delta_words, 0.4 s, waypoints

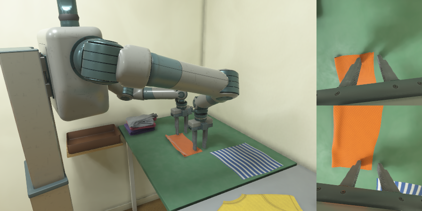R 210 613 1041, 0 100 0, 92 0 40, 50. L 130 612 1232, 0 100 0, 92 0 40, 50. Base. Camera 1414, -1 33 94, 100 3 0

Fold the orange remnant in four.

R right 2 up 10 near 3 L left 3 up 9 near 1 cw 3 B500500500
